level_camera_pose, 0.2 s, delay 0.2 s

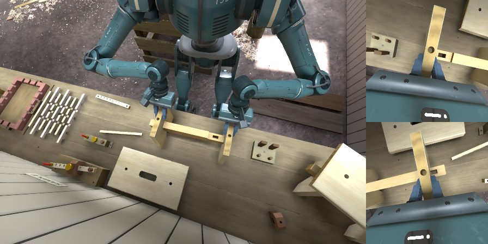R -154 647 266, -13 90 -40, -96 -1 28, 22. L 124 655 190, -10 91 -41, -97 0 25, 22. Base. Camera 826, -9 94 34, 100 9 0
R461662316487590460404499528022 L531664297490591459403500525022 B500500500

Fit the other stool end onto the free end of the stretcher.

R460661317491590458404502526001 L530665298489591460404500527000
